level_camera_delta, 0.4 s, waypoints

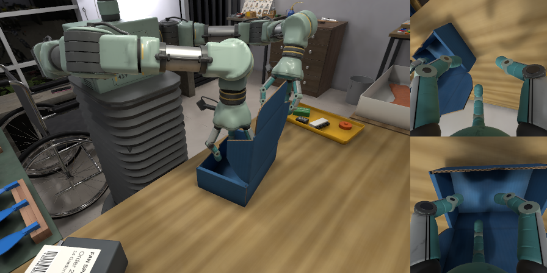R 51 391 507, 0 100 0, 91 0 42, 60, tips 0 -38 147, 33 19 147, -33 19 147. L 213 357 677, -22 91 -34, 52 41 75, 66, tips 0 41 147, 36 -21 147, -36 -21 146. Base. Camera 485, -3 56 83, 100 5 0

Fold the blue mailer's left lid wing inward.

R500500499500500500499t500500500i500500500m500500500 L522496490499500500501t500500500i500500500m500500500
